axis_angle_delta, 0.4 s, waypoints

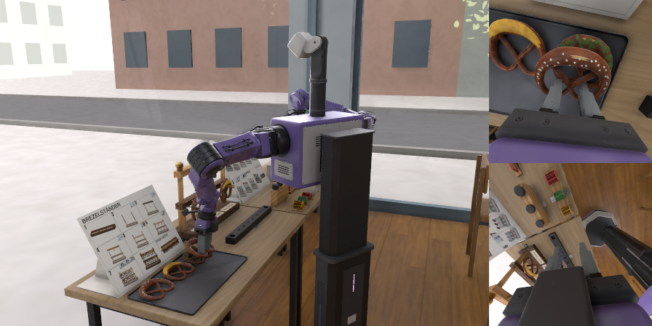R 431 -238 373, 0 0 -100, -95 -32 0, 35. L 222 419 59, 2 12 -99, 53 -84 -9, 33. Base. Camera -1174 1157 792, 81 -54 -24, -56 -83 -1

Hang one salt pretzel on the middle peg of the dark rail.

right position: 0.0 0.0 0.0
left position: 13.1 -13.3 1.5; rotation: 0.53 -0.85 -0.05 30.2; gripper: 3.0
base: 0.0 0.0 0.0
